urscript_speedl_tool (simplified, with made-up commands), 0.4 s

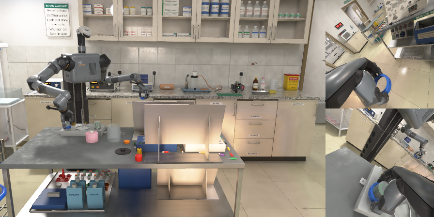R -677 590 1858, 1 100 0, 10 0 99, 53, tips 17 12 124, 27 82 125, 6 81 125, -13 40 67. L -187 543 2668, 0 100 1, -83 -1 56, 50, tips 16 -13 123, 27 -80 125, 6 -79 124, -14 -43 56. Base. Camera 656, 0 24 97, 100 -2 0

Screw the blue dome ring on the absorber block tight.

right: speedl(in_tool([0.000, 0.000, 0.001, 0.01, -0.01, -0.33]), a=5)
right: rq_move(160)
right: set_thumb([0.003, 0.026, -0.002])
right: set_index([-0.001, -0.009, 0.000])
right: set_middle([0.000, -0.009, -0.002])
right: set_ring([0.000, -0.001, -0.007])
left: speedl(in_tool([0.000, 0.000, 0.000, 0.00, 0.00, 0.00]), a=5)
left: rq_move(163)
left: set_thumb([0.000, 0.000, 0.000])
left: set_index([0.000, 0.000, 0.000])
left: set_middle([0.000, 0.000, 0.000])
left: set_ring([0.000, 0.000, 0.000])
set_base([0.000, 0.000, 0.000])
